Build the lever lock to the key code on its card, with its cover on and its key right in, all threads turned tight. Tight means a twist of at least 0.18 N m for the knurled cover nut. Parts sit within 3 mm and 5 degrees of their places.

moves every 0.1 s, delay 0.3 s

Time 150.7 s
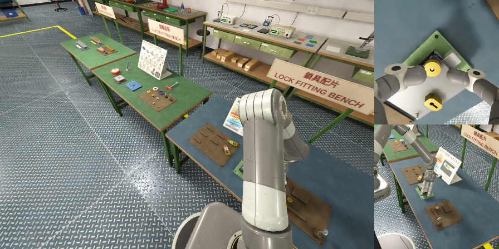C551 R623705322501600500510500401025t500475658i530625657m500523660r470625657e556564312

R523500471500457500500
R524500471500457500500
R525500471500457500500
R524504471500458500500
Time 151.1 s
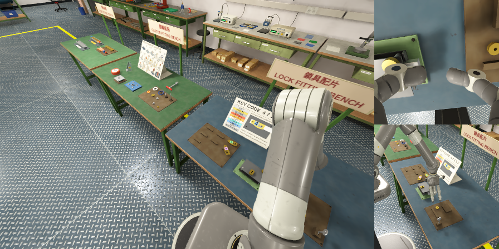C551 R633705309500600500569500427025t500475658i530625657m500523660r470625657e574557302

R523510472500460500500
R519522477500467500500
R514533483500477500500
R508532490500487500500
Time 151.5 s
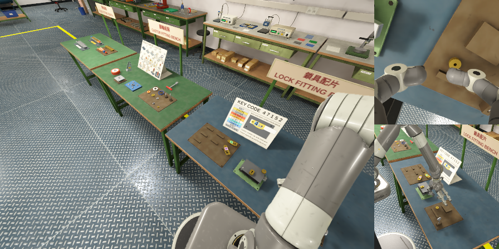C551 R643706296500600500599500485025t500475658i530625657m500523660r470625657e591555291

R503524496500494499500
R500513498
hold
hold
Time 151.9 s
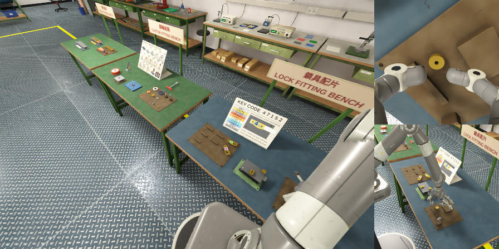C551 R649719290500600500599500517025t500475658i530625657m500523660r470625657e603563287

R500505500
R500510500
R500508500
R501503500
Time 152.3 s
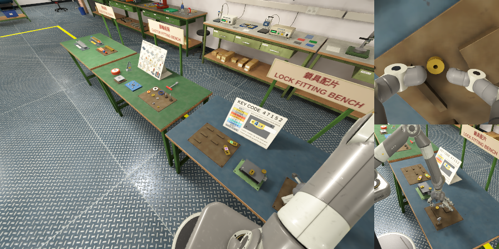C551 R649721289501600500598499517025t500475658i530625657m500523660r470625657e605564287

hold
hold
Rt500504500m500496500
Rt500505500m500495500
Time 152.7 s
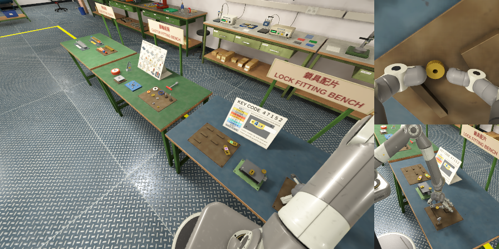C551 R649724289500600500599500517025t500475658i530625657m500523660r470625657e606566288

Rm500495500
Rt500504500m500495500
Rt500500499m500497498
Rt500503497i500497503m500492495r500495504
Rt500506495i500493506m500487492r500493506
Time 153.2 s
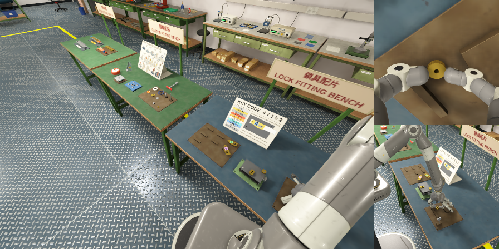C551 R649724289501600500599499517018t500478658i530625657m500520661r470625657e606565287

Rt500508495i500493506m500486492r500493506
R500499500t500509495i500492506m500486493r500492506
R500493500i500492506r500492506
R500488500i500492506r500492506
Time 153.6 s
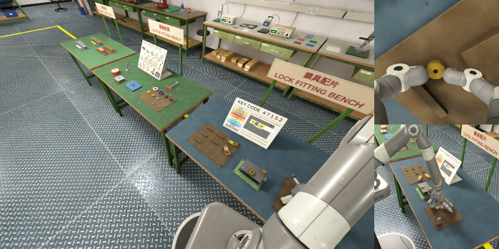C551 R649724289500600500599500517018t500477658i530619662m500519660r470619662e606565288

R500485500i500492505r500492505
R500486500500500501500i500492505r500492505
R500492500i500493504r500492505
R500497500i500493504r500492504
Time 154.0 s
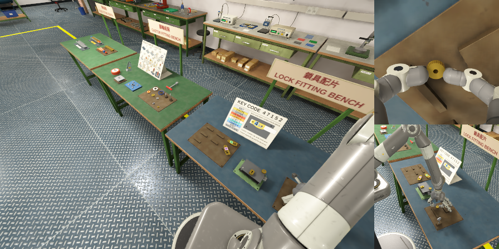C551 R649719289501600500599499517018t500477658i530610669m500519660r470610669e604562287

hold
Ri500495502r500496502
R499499500i500496502r500495502
R498492501500498500500
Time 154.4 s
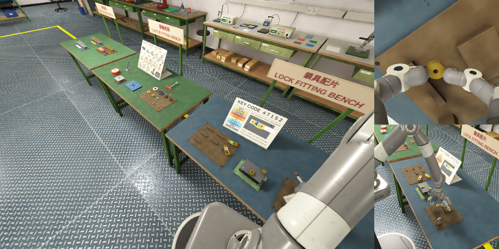C551 R649717289500600500599500517018t500477658i530601673m500519660r470600674e602561287

R496483503500495500500i500496502e486489500
R489473508500485500500
R480469514500474500500
R474478518500465500500
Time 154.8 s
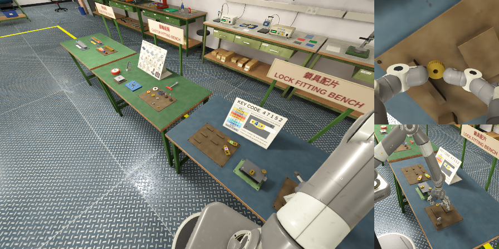C551 R648713290500600500598500521018t500477658i530597675m500519660r470595676e599558287

R470490521500459500500
R469496523499456500500
R469498522499456500500
R469498522500457500500
